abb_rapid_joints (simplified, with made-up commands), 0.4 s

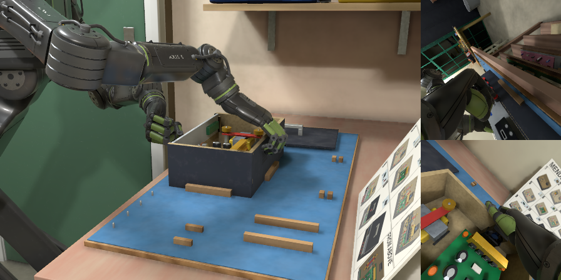R joints 60 52 -76 99 36 -67 70, 547 -267 69, 1 1 -100, 97 -23 0, 0, tips 65 96 79, 24 83 105, 5 84 112, -13 78 106, -31 71 91. L joints 19 11 -57 103 41 -38 -111, 395 -164 65, 80 -53 -29, 59 76 25, 0, tips 21 -44 81, 17 -49 125, 6 -44 75, -10 -40 66, -22 -39 60. Torso joints 427. Base. Camera 384 -1222 390, 7 95 -29, 100 -7 -1
T_ROB_R: MoveAbsJ [60.3,51.5,-75.8,99.4,36.0,-66.8,69.6], v10, fine, tool0;
T_ROB_R: g_MoveTo 0.0;
T_ROB_R: Set_thumb [65.0,96.1,79.3];
T_ROB_R: Set_index [23.7,82.8,105.3];
T_ROB_R: Set_middle [5.3,84.1,111.6];
T_ROB_R: Set_ring [-12.7,77.8,105.8];
T_ROB_R: Set_little [-31.3,70.6,90.8];
T_ROB_L: MoveAbsJ [19.1,10.8,-57.1,102.9,40.7,-37.7,-110.7], v10, fine, tool0;
T_ROB_L: g_MoveTo 0.0;
T_ROB_L: Set_thumb [21.1,-43.6,80.7];
T_ROB_L: Set_index [17.1,-48.6,124.8];
T_ROB_L: Set_middle [6.0,-43.7,74.5];
T_ROB_L: Set_ring [-9.8,-39.8,65.8];
T_ROB_L: Set_little [-21.9,-38.7,59.9];
Set_torso [426.6];
Set_base [0.0,0.0,0.0];

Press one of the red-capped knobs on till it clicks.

T_ROB_R: MoveAbsJ [60.5,51.0,-75.7,97.8,36.3,-66.4,68.4], v30, fine, tool0;
T_ROB_R: Set_thumb [67.8,92.3,82.1];
T_ROB_R: Set_index [23.2,72.9,102.7];
T_ROB_R: Set_middle [5.4,83.9,111.7];
T_ROB_R: Set_ring [-12.7,78.4,105.8];
T_ROB_R: Set_little [-31.3,61.6,88.8];
T_ROB_L: MoveAbsJ [17.2,11.6,-56.9,104.7,38.3,-37.4,-109.7], v30, fine, tool0;
T_ROB_L: Set_thumb [21.4,-44.3,81.5];
T_ROB_L: Set_index [17.1,-47.4,124.7];
T_ROB_L: Set_middle [6.0,-43.5,75.0];
T_ROB_L: Set_ring [-9.6,-39.7,66.0];
T_ROB_L: Set_little [-21.9,-38.7,59.8];
Set_base [0.1,0.1,0.0];
